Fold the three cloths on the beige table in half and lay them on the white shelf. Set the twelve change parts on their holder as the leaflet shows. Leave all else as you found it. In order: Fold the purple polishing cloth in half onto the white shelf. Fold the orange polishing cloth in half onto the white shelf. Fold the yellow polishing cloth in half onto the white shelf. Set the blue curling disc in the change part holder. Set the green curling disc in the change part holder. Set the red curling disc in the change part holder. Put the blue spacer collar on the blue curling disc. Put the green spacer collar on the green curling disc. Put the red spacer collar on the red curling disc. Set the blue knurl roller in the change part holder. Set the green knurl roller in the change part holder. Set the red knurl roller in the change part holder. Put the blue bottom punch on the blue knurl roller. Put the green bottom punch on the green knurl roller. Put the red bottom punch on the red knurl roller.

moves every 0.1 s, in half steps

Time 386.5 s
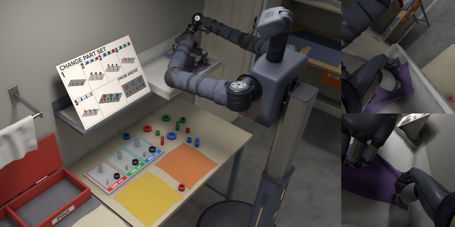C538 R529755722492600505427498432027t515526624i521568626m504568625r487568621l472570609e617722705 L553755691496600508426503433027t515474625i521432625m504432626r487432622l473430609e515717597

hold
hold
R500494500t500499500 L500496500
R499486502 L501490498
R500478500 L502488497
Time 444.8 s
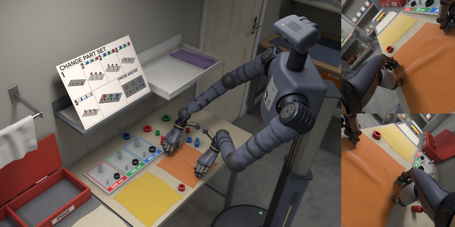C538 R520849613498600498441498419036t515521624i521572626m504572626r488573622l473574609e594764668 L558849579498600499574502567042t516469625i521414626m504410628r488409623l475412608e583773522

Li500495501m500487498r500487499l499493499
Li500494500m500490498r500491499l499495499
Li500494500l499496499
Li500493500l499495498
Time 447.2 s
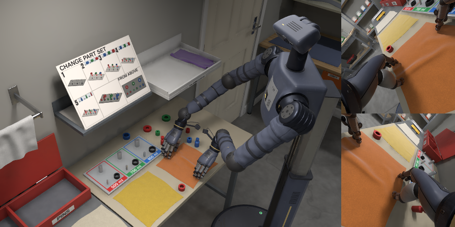C538 R520849613499600499441499420055t516531624i521600626m504603626r488603622l472601604e594764668 L558849580499600499574501568056t516469625i521398626m504398625r488398621l473400605e584773522

R505500504504506498500 L512500517502494497500
R505502504501504498500 L509504512e517508510
R505504504 L505504506e516508505
L503502502e509504502
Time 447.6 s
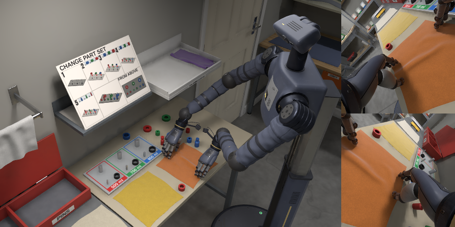C538 R521850614500600500439500421056t516531624i521602625m504603626r488603622l473601604e594764669 L560850582500600500572500569056t516469625i521398626m504398625r488398621l473400605e586775524

hold
hold
R498504499 L500504500
R500508500 L500508500e512508501
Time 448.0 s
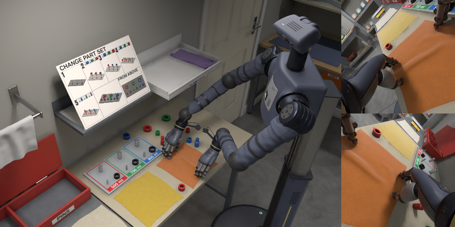C538 R521851614500600500439500421056t516531624i521603625m504603626r488603622l473601604e594764668 L560850582500600500572500569056t516469625i521398626m504398625r488398621l473400605e587775525

R500508500 L500508500e516510499
Le513508500
L501504498
R500504500501500498500
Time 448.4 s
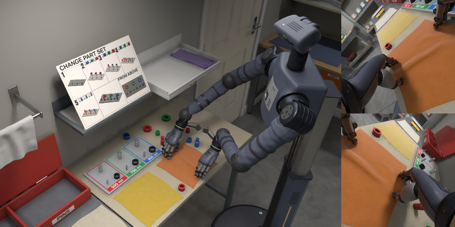C538 R521851614500600500439500421057t516531624i521603625m504603625r488603622l473601604e594764668 L560851582500600500572500569055t516468625i521398626m504397625r488398621l473400605e589776525

hold
hold
Ri501502499m500486500
Ri501499500m500483500
Rm500483500
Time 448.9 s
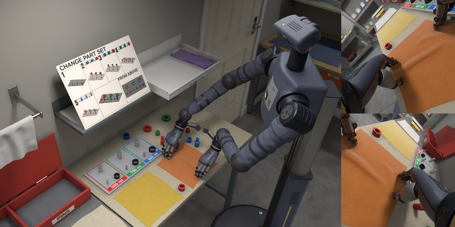C538 R521851614500600500439500421052t516530625i521600626m504594625r488603622l473601604e594764668 L560851582500600500572500569055t516468625i521398626m504397625r488398621l473400605e589777525

Ri500503499m500489500
hold
hold
Ri500503499
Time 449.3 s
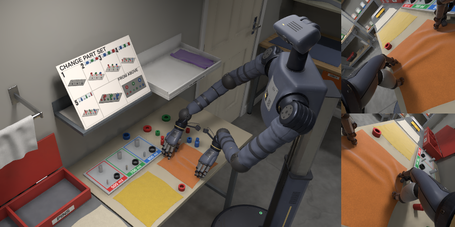C538 R521851614500600500439500421048t516530625i521601626m504587625r488603622l473601604e594764668 L560851582500600500572500569055t516468625i521398626m504397625r488398621l473400605e589777525

hold
hold
Li501495498m500507500
Li501500500m500517500
Lm500517500
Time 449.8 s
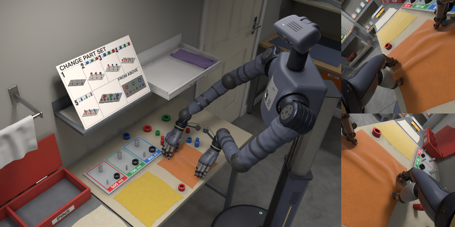C538 R521851614500600500439500421048t516530625i521600626m504587625r488603622l473601604e594764668 L560851582500600500572500569052t516468625i522398625m504403625r488398621l473400605e589777525

Li500499500m500514500
Li500499499
hold
Li500504501
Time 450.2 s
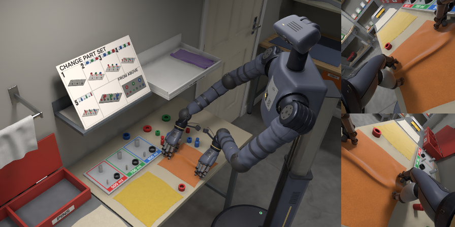C538 R521851614500600500439500421048t516530625i521600626m504587625r488603622l473601604e594764668 L560851582500600500572500569046t516468625i522399625m504415625r488398621l473400605e589777525

Li500508501
hold
Li500505500
Li500506500
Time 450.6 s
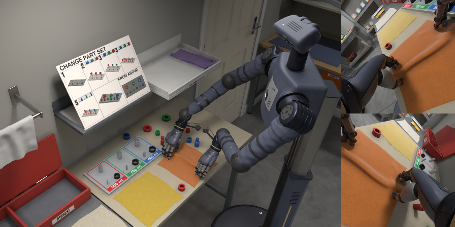C538 R521851614500600500439500421048t516530625i521600626m504587625r488603622l473601604e594764668 L560851582500600500572500569042t516468625i522408626m504415625r488398621l473400605e589777525

Li500506500
Li499506500
Li499505499
L500502500i500505499
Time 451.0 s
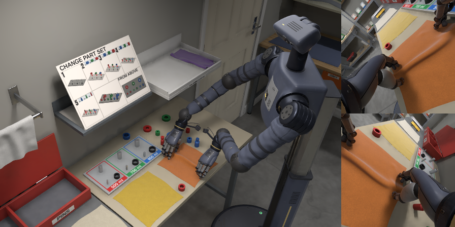C538 R521851614500600500439500421048t516530625i521601626m504587625r488603622l473601604e594764668 L560851582500600500572500569038t516468625i521415626m504416625r488398621l473400605e589777525

hold
Li500501500
R503502502i500501500
hold
hold
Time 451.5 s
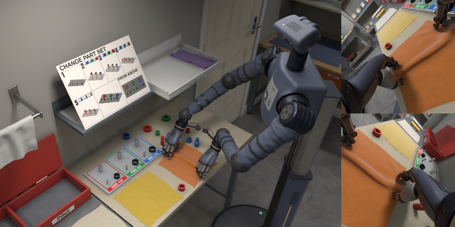C538 R521851614500600500439500421048t516531625i521601626m504586625r488603622l473601604e594764668 L560851582500600500572500569037t516468625i521417625m504416625r488398621l473400605e589777525

Ri500504498m500493500
Ri500495501m500489501
Ri501483503
R500504503m500489500
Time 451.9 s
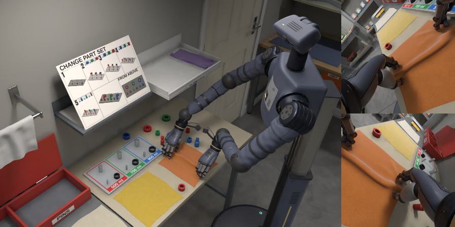C538 R521850614500600500439500421039t516531625i522591628m504580627r488603622l473601604e594764668 L560851582500600500572500569037t516468625i521417625m504416625r488398621l473400605e589777525

Ri500483501m500488499
Ri499483500m500488499
Ri499484499m500490499
Ri499485499
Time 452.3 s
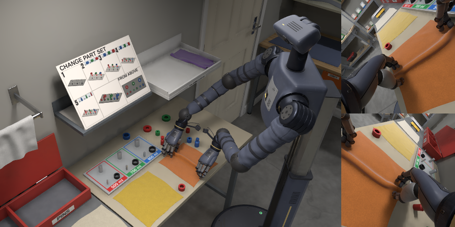C538 R521850614500600500439500421026t516531624i522578628m504566626r488603622l473601604e594764668 L560851582500600500572500569037t516468625i521417625m504416625r488398621l473400605e589777525

hold
Ri499489498
hold
Ri500491498
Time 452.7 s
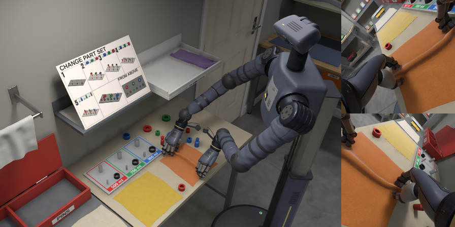C538 R521851614500600500439500421022t516531624i521571627m504565625r488603622l473601604e594764668 L560851582500600500572500569037t516468625i521417625m504416625r488398621l473400605e589777525

hold
Li500513500m500511500
Li501511501m500510501
Li500511500m500510501
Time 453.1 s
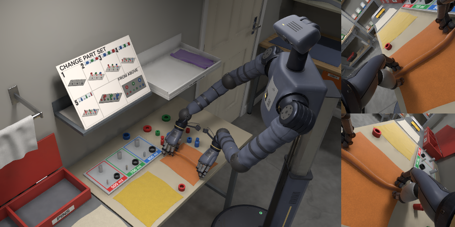C538 R521851614500600500439500421020t516532624i521569626m504565625r488603622l473601604e594764668 L560851582500600500572500569029t516469625i521426626m504423626r488398621l473400605e589776525

Li500510500m500511500
L503504500501500498500i500508499m500512499
hold
hold
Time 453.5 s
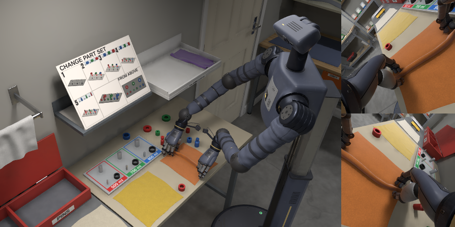C538 R521851614500600500439500421020t516532624i521568626m504565625r488603622l473601604e594764668 L560851582500600500572500569021t516468625i521435625m504431626r488398621l473400605e589776524

hold
hold
hold
R502500504 L502500501
R504498505 L500498500
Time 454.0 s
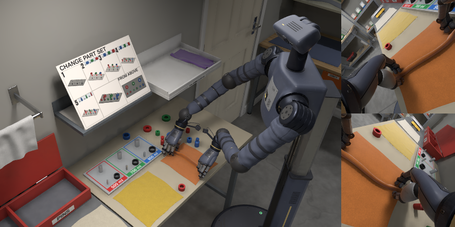C538 R521851614500600501439501421019t516532624i521566626m504565625r488603622l473601604e594764668 L560851582500600500572499569018t516468625i521436625m504434625r488398621l473400605e589777524

hold
L500498500
hold
hold
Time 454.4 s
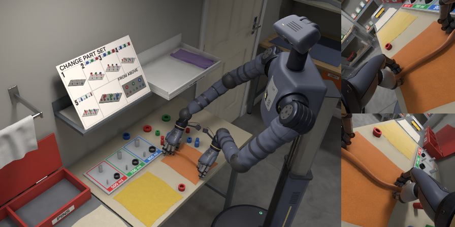C538 R521851615500600501439501421019t516531624i521565626m504565625r488603622l473601604e594764669 L560850582500600500572499569018t516468625i521436625m504435625r488398621l473400605e589777524

hold
hold
Rt499502500i500494500m500495500r500496500l500496502 Lt499497500i500504500m500505500r500505500l500504502
hold
Ri500494500m500495500r500496500l500496502 Lt499497500i500505500m500505500r500505500l500504502
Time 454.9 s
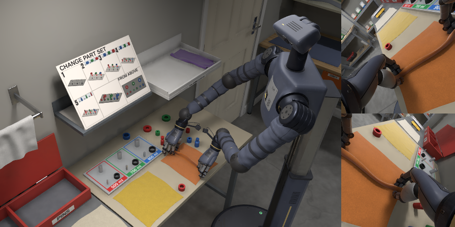C538 R521851615500600501439501421012t515533624i521560626m504561625r488599622l473597606e594764668 L560850582500600500572499569012t515466625i521439625m504440625r488402621l472403606e589776524

Rt500503500i500494500m500495500r500496500l500496502 Lt500496500i500505500m500505500r500505500l500504502
Ri500494500m500495500r500496500l500496502 Li500505500m500505500r500505500l500504502
Rt500503500i500493500m500494500r500496500l500496502 Lt500496500i500505500m500505500r500505500l500504502
Rt500503500i500493499m500494500r500495500l500495502 Lt500496500i500505500m500506500r499505500l500505501
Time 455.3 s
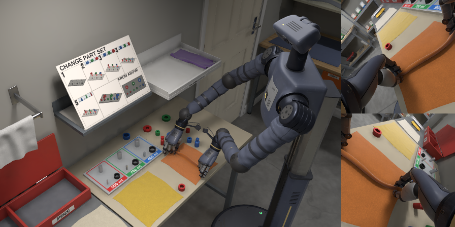C538 R521851615500600501439501421003t515536625i521553626m504554626r488594622l473591608e594764668 L560850582500600500572499569002t515462625i521445626m504445626r488408621l473409609e589776524

Rt500503500i500493498m500494500l500495501 Lt500496500i500505500m500506500r499505500l500505501
Rt500504500m500494500r500495500l500495501 Lt500494500i500506500m500506500r500505500l500506500
Rm500495500r500495500l500496500 Lt500492499i500507499m500506499r500505500l500506500
Rt500506499r500495500l500496500 Lt500493499i499504499m500503499r500507500l500506500
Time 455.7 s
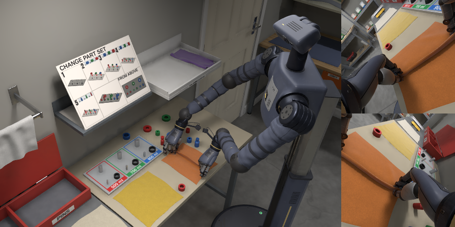C538 R521850614500600501439501421000t515536626i522550626m503550627r488588622l473585610e594764668 L560850582500600501572499569000t515462626i522448626m503449627r487415621l473417609e589776524

Rt501510496i499495498m501495497r500490500l500490500 Lt502480492i498511496m501507496r500514500l500512500
Rt503526489i498486494m501491495r500483500l500484500 Lt504465483i497519492m502511494r500520500l500519500
Rt505539480i497478490m502487493r500478500l500478500 Lt506456474i497525487m502515491r500524500l500524500
Rt505540478i495478489m502487493r500475500l500476499 Lm501514492r500525500l500522500
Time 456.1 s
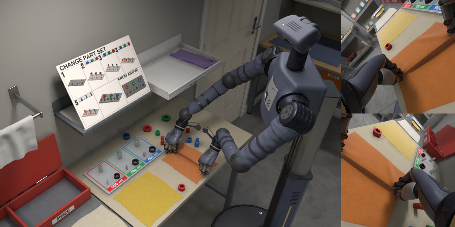C538 R521851615501600501439501421000t514540624i523549625m502548626r488567622l472564610e594764668 L560850582500600501572499569000t515460626i522448626m504450626r487439622l472441610e589776524

Rr500476500l500481499 Li496524488r500518500
Ri496478488 Lt506458475
Rt507538478i497477488r500492499
hold
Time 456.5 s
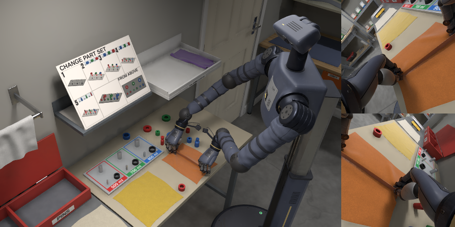C538 R522851614501600501439501421000t514541624i522550626m503548626r488547622l472549609e594764668 L560850582500600501572499569000t514459625i522448626m502450626r487453622l472451609e589776524

hold
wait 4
R497486500 L501488498500498500500
R497472500499498502500 L500474497
R499460502499496502500 L498462499497496500500
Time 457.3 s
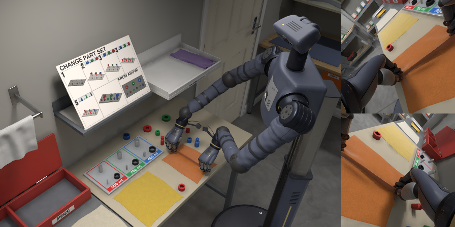C538 R522847614500600500439500420000t514541624i522550626m503548626r488547622l472549609e595763670 L559847582500600501571500570000t514458625i522448626m502450626r487453622l472451609e588776523

R502452501500496500500 L500456500497496500500
R501450498e498476526 L503452500i496526487
R504450498 L502452497500498500500
R505450496 L505452494
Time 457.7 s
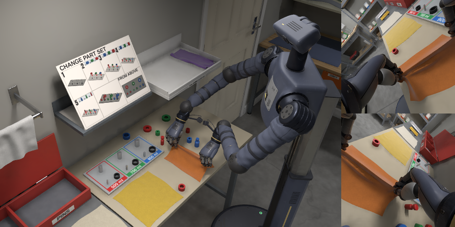C538 R522836614500600500440500420000t514541624i522550626m503548626r488547622l472549609e595758675 L560836582500600500570500572000t514458625i522447626m502450626r487453622l472451609e587775522

R506450495 L508452493e487492488
R508452493 L509454494500502500500e478486489
R508456493 L511456496e429450494
R512458491500502500500 L514460488e407428497
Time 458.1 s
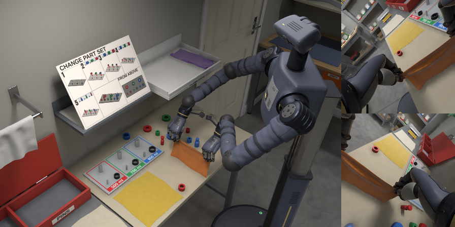C538 R524826612500600500440500420000t514541624i522550626m503548626r488547622l472549609e596755680 L562826581499600501571500571000t514458625i522447626m502449626r487453622l472451609e579770519

R517458488 L512458481498502499500e418426499
R521458486500502500500 L518460479e437434498
R525460484500504500500 L522462477498504499500e451442498
R524468485 L520470480e466456499
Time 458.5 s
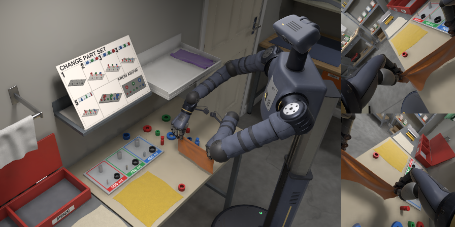C538 R529817609500600500438500421000t514541624i522550626m503548626r488547622l472549609e598753683 L566817576499600500572501569000t514458625i522447626m502449626r487453622l472451609e564756519

R518478489 L515478484e476468499
R509490494 L507488490e487482500
R501498498 L502496497
hold
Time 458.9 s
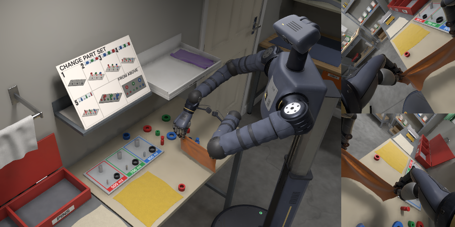C538 R531815608500600500438500421000t514541624i522550626m503548626r488547622l472549609e599752684 L567815574500600500572500569000t514458625i522447626m502449626r487453622l472451609e561751519

hold
hold
hold
hold
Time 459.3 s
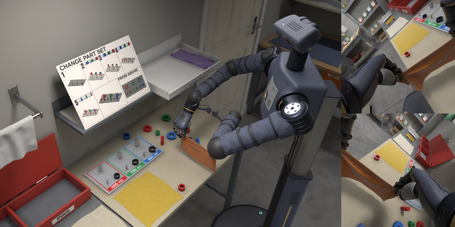C538 R531815608500600500438500421000t514541624i522550626m503548626r488547622l472549609e599752684 L567815574500600500572500569000t514458625i522447626m502449626r487453622l472451609e561751519

hold
hold
hold
hold
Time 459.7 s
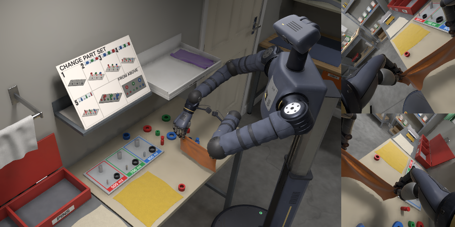C538 R531815608500600500438500421000t514541624i522550626m503548626r488547622l472549609e598752684 L567815574500600500572500569000t514458625i522447626m502449626r487453622l472451609e561751519

hold
hold
hold
hold
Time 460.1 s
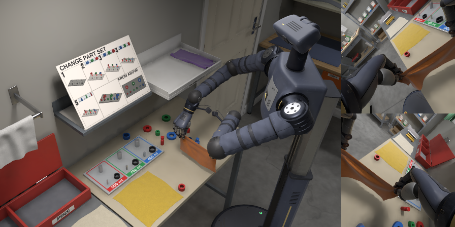C538 R531815608500600500438500421000t514541624i522550626m503548626r488547622l472549609e598752684 L567815574500600500572500569000t514458625i522447626m502449626r487453622l472451609e561751519

hold
hold
hold
hold
hold
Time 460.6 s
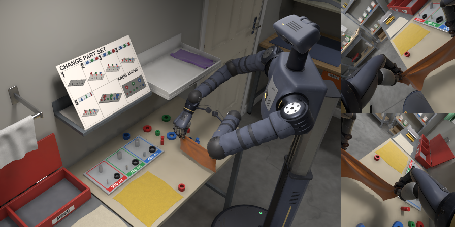C538 R531815608500600500438500421000t514541624i522550626m503548626r488547622l472549609e598752684 L567815574500600500572500569000t514458625i522447626m502449626r487453622l472451609e561751519

hold
hold
R506482499500508500500 L498482489500508500500
R512462497500514500500 L494462478500514500500e478466476
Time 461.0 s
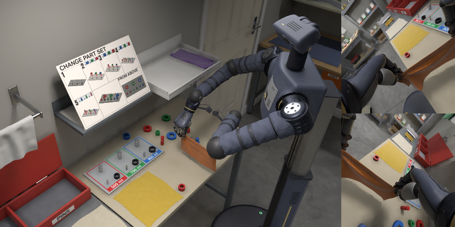C538 R532813607500600500435500424000t514541624i522550626m503548626r488547622l472549609e599752684 L567812573500600500575500566000t514458624i522447626m502449626r487453622l472451609e560750518

R516446495500520500500 L488446469500520500500e471452466
R518436493500524500500 L486436465500524500500e470446457
R516430492500526500500 L484432465500526500500e472442454
R513430492500526500500 L478430469500526500500e476438452
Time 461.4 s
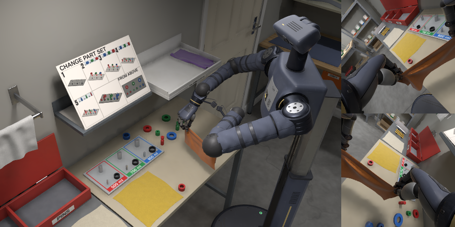C538 R535798606500600500422500437000t514541624i521550626m503548626r488547622l472549609e601751687 L564798566500600500586500552000t514458624i522447626m502449626r487453622l472451609e554739509

R509430492500522503500 L474430471499524502500e477426458
R507430490500520503500 L473430472498520503500e475408466
R506432489499520502500 L473432472498520503500e479392472
R506432489498520503500 L470432473498520503500e486388465
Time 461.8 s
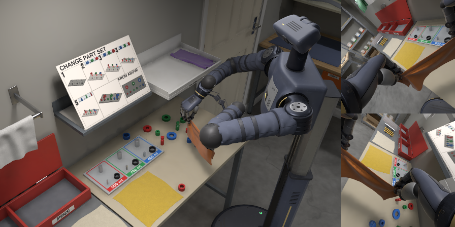C538 R537785604498600499414498449000t514541624i521550626m503548626r488547622l472549609e599750686 L558785560497600500592502539000t514458624i522447626m502449626r487453622l472451609e549719501

R504430488499520504500 L469430474498520503500e496390462
R504432488500520503500 L468430476498520503500e508402456
R501430488500520503500 L468430479498520503500e515418446
R500430487498520503500 L470430480498520503500e523434442
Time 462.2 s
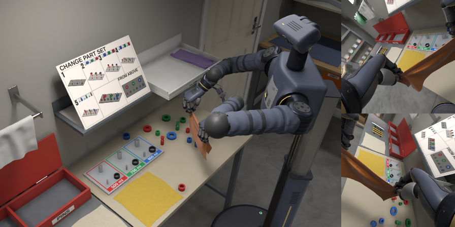C538 R537767601494600499407494465000t514541624i521551626m503548626r488547622l472549609e592749682 L550768554494600499597506522000t514458624i522447626m502449626r487453622l472451609e550697491

R498430489499520504500 L470430480499520504500e530442440
R498428493499518504500 L470428483499520504500
R496426495500516507500 L471426486498516506500
R496428495500514507500 L473428490498514509500
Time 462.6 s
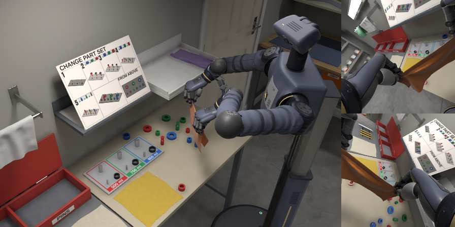C538 R536752600489599499403489478000t515541624i521551626m503548626r488547622l472549609e582746676 L544752551490599499599510509000t514457624i522447626m502449626r487453622l472451609e557686479

R495428496500514510500 L472428491500514510500
R494428498500514510500e456452485 L470428493500514510500
R491428498500512510500e458430499 L469428494500512510500
R491428498501512508500e460416503 L468428496498512509500
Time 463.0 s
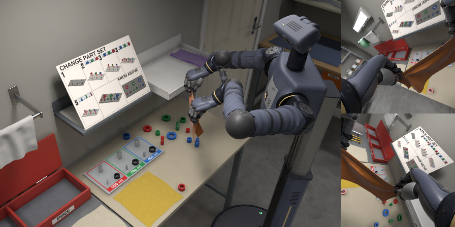C538 R535738599483598499402483486000t515541624i521551626m503548626r488547622l472549609e573735672 L538738550483599500599517500000t514457624i522447626m502449626r487453622l472451609e564679470

R490428500500514507500e464412501 L468428499498512509500
R490430500498512509500e474412501 L469430502500512510500
R490444500500510507500e483428502 L474442501500510507500
R492460501499508504500e492442504 L482458501501508506500
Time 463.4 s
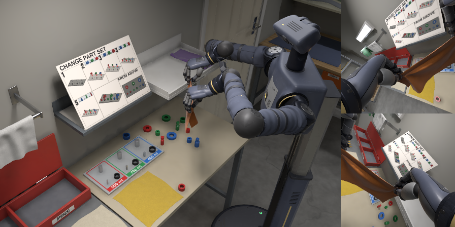C538 R532722599476597501403476496000t515541624i521551626m503548626r488547622l472549609e567717673 L531722550477597501597523490000t514457624i522447626m502449626r487453622l472451609e569674466

R497480500e498470503 L490480500499504504500
R499492502e500492503 L496494502
Re502496501
Le497508498
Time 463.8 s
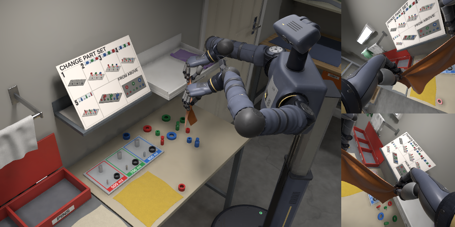C538 R532720599476597501403476497000t515541624i521551626m503548626r488547622l472549609e566713673 L529720550476597501596524489000t514457624i522447626m502449626r487453622l472451609e570673466

hold
hold
hold
L501500498
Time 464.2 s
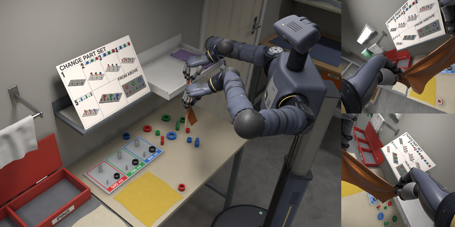C538 R532720599476597501403476497000t515541624i521551626m503548626r488547622l472549609e566713673 L530720550476597501596524489000t514457624i522447626m502449626r487453622l472451609e569674466

hold
L501500498
hold
hold
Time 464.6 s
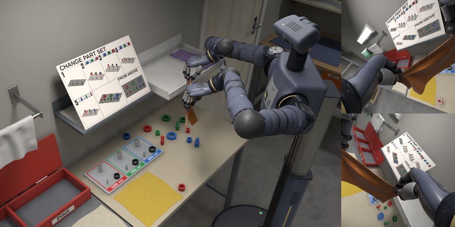C538 R532720599476597501403476497000t515541624i521551626m503548626r488547622l472549609e566713673 L530720550476597501596524489000t514457624i522447626m502449626r487453622l472451609e570674466

hold
B500500497
B500500488
B500500474
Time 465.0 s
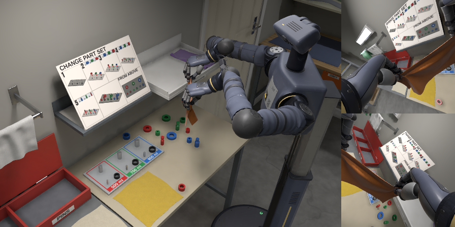C538 R532720601476597502403476499000t515541624i521551626m503548626r488547622l472549609e568713674 L529720552476597501596524487000t514457624i522447626m502449626r487453622l472451609e568674467

R502500504 L499500504 B500500461
R502500507 B500500450
B500500441
R501500506 L502500504 B500500433
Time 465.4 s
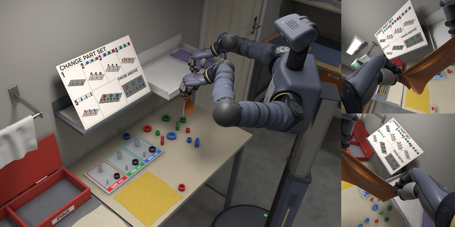C538 R539720620477597505404476515000t515541624i521551626m503548626r488547622l472549609e584713685 L528720573476597505593524471000t514457624i522447626m502449626r487453622l472451609e554674480

B500500428
B500500426
B500500427
B500500430
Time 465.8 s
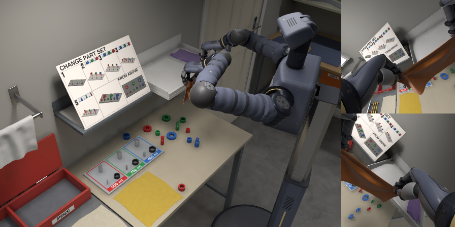C538 R553720644478597510410476536000t515541624i521551626m503548626r488547622l472549609e612713697 L532720600478597510584524451000t514457624i522447626m502449626r487453622l472451609e536674503

B500500435
B500500442
Lt507461477 B500500452
B500500463
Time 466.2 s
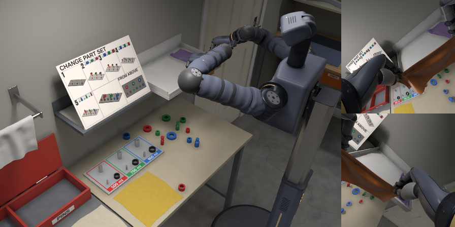C538 R567720659480597514417476550000t515541624i521551626m503548626r488547622l472549609e635713701 L539720619480597514575524438000t514457624i522447626m502449626r487453622l472451609e526674525

R498500496 B500500476
L499500494 B500500489
R498500496 L498500493
hold
